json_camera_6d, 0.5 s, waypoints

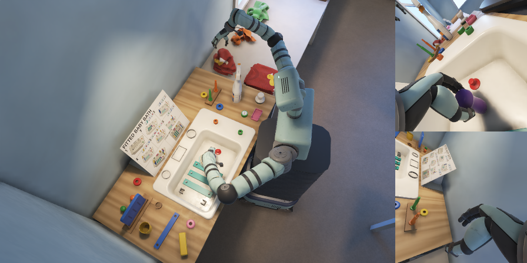R 140 -515 1624, 8 47 88, -98 20 -2, 50, tips 12 8 105, 18 71 106, 3 71 105. L 91 153 1644, 8 48 87, -13 87 -47, 37, tips 13 -14 104, 18 -65 106, 4 -64 106. Base. Camera 1597, -8 -47 -88
{"right": {"position": [0.140, -0.515, 1.624], "rotation": [0.188, 0.862, -0.471, -0.979, 0.202, -0.022], "gripper": 0.050, "thumb": [0.012, 0.008, 0.105], "index": [0.018, 0.071, 0.106], "middle": [0.003, 0.071, 0.105]}, "left": {"position": [0.091, 0.153, 1.644], "rotation": [0.989, 0.073, -0.132, -0.127, 0.875, -0.467], "gripper": 0.037, "thumb": [0.013, -0.014, 0.104], "index": [0.018, -0.065, 0.106], "middle": [0.004, -0.064, 0.106]}, "base": [0.000, 0.000, 0.000]}

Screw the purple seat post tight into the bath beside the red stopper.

{"right": {"position": [0.139, -0.516, 1.625], "rotation": [0.188, 0.861, -0.472, -0.979, 0.202, -0.021], "gripper": 0.050, "thumb": [0.012, 0.008, 0.105], "index": [0.018, 0.071, 0.106], "middle": [0.003, 0.071, 0.105]}, "left": {"position": [0.092, 0.152, 1.644], "rotation": [0.992, 0.048, -0.118, -0.097, 0.882, -0.460], "gripper": 0.019, "thumb": [0.014, -0.036, 0.100], "index": [0.017, -0.050, 0.102], "middle": [0.004, -0.056, 0.104]}, "base": [0.000, 0.000, 0.000]}
